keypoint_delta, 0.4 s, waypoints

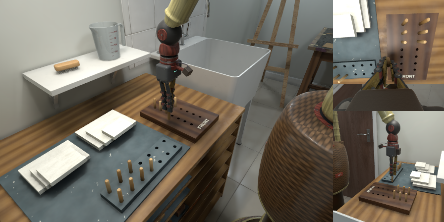R 7 445 688, 0 100 -1, 61 1 79, 9. Base. Camera 1310, 0 56 83, 100 1 0

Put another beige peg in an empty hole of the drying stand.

R541504584505499509495499496 B500500500
